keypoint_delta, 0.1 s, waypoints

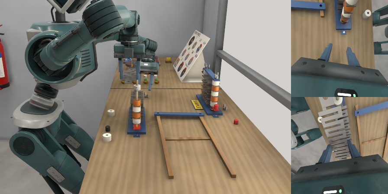R -57 289 1045, 0 100 0, 100 0 -2, 50. L -2 412 1289, -12 86 -49, -97 0 23, 46. Base. Camera 490, 0 34 94, 100 -1 0

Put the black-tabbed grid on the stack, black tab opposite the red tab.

R494503508510500497490500502 L500500500500499499500500500 B500500500
